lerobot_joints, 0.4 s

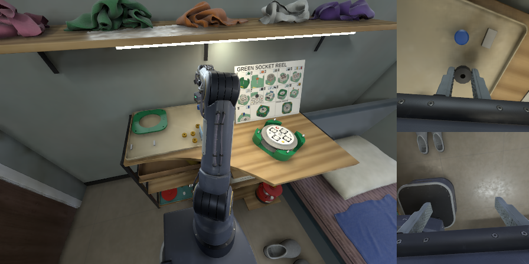R joints -12 -5 -24 109 -23 72 -5, 328 -348 842, 0 0 -100, 0 -100 0, 110. L joints 60 18 -26 68 6 76 22, 148 699 816, 0 0 -100, 97 26 0, 28. Torso joints 295. Base. Head 78 47. Camera -13 79 1309, 14 67 -73, 98 -20 0
{"right_j1.pos": -12.4, "right_j2.pos": -4.9, "right_j3.pos": -24.0, "right_j4.pos": 109.4, "right_j5.pos": -22.7, "right_j6.pos": 72.3, "right_j7.pos": -5.0, "right_grip.pos": 100, "left_j1.pos": 59.6, "left_j2.pos": 18.2, "left_j3.pos": -26.0, "left_j4.pos": 67.8, "left_j5.pos": 5.6, "left_j6.pos": 75.7, "left_j7.pos": 21.6, "left_grip.pos": 25, "t1.pos": 295.2, "forward.pos": 0.0, "left.pos": 0.0, "turn_left.pos": 0.0, "pan.pos": 78.5, "tilt.pos": 47.0}

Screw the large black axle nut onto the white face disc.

{"right_j1.pos": -12.4, "right_j2.pos": -4.9, "right_j3.pos": -24.0, "right_j4.pos": 109.4, "right_j5.pos": -22.7, "right_j6.pos": 72.3, "right_j7.pos": -5.0, "right_grip.pos": 100, "left_j1.pos": 47.6, "left_j2.pos": 7.8, "left_j3.pos": -24.2, "left_j4.pos": 77.2, "left_j5.pos": -3.3, "left_j6.pos": 76.6, "left_j7.pos": 34.0, "left_grip.pos": 0, "t1.pos": 295.2, "forward.pos": 0.1, "left.pos": 0.0, "turn_left.pos": 0.0, "pan.pos": 78.4, "tilt.pos": 47.0}
